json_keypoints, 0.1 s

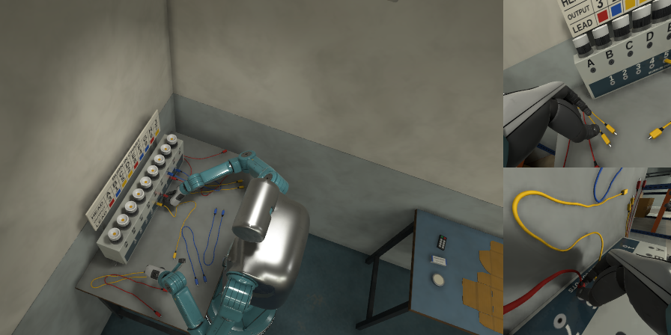R 558 -200 54, 76 -22 -61, 0 94 -34, 0, tips 16 35 124, 16 56 125, 7 45 63. L 416 186 136, 9 -31 -95, -99 -15 -5, 12, tips 15 -28 124, 15 -66 125, 6 -44 74. Base. Camera 76 561 1726, 6 -55 -83, -94 -31 14
{"right": {"points": [466.6, -173.8, 127.4, 558.0, -209.8, 57.7, 558.0, -190.7, 50.9], "thumb": [15.6, 35.3, 123.7], "index": [16.0, 56.2, 125.4], "middle": [6.7, 44.9, 62.7]}, "left": {"points": [404.5, 223.4, 249.1, 399.9, 183.5, 134.9, 431.5, 188.2, 136.4], "thumb": [15.0, -27.8, 124.1], "index": [15.2, -65.9, 125.3], "middle": [6.3, -43.6, 74.1]}, "base": [0.0, 0.0, 0.000]}

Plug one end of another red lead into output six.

{"right": {"points": [475.5, -177.8, 129.7, 567.1, -213.9, 60.3, 567.1, -195.1, 53.6], "thumb": [20.9, 67.1, 108.3], "index": [22.5, 24.3, 107.8], "middle": [6.7, 44.9, 62.6]}, "left": {"points": [404.6, 223.4, 248.7, 400.0, 183.5, 134.5, 431.6, 188.2, 136.1], "thumb": [14.8, -27.7, 124.1], "index": [14.6, -66.0, 125.6], "middle": [6.2, -43.5, 74.1]}}
